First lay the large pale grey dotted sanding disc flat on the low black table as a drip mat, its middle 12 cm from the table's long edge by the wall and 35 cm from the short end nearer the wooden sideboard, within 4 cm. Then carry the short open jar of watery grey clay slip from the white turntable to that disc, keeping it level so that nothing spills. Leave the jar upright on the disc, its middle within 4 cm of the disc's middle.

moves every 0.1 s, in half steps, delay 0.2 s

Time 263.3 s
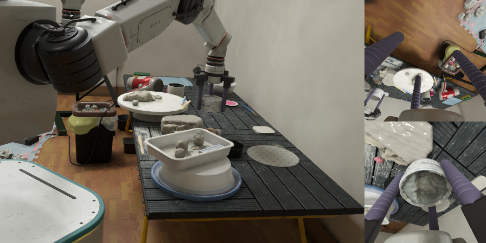C519 R538607596500600499499501600088e500508513 L407578599500600500418500557116e311500584

R543500472
R543498472
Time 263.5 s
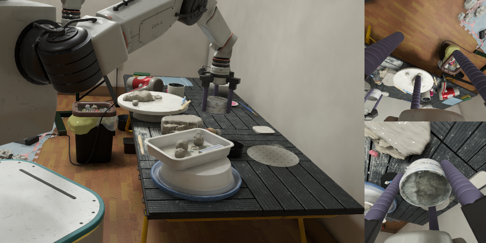C519 R543607594500600499499501600088e502508511 L407578599500600500418500557116e311500584

R543500472
R542500471
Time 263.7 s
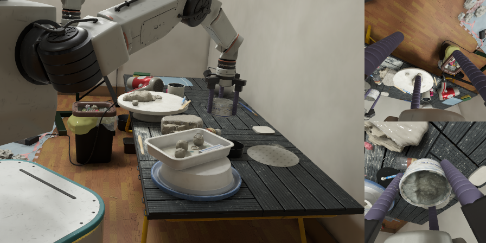C519 R548608591500600499499501600088e504509510 L407578599500600500418500557116e311500584

R540504469
R540506469
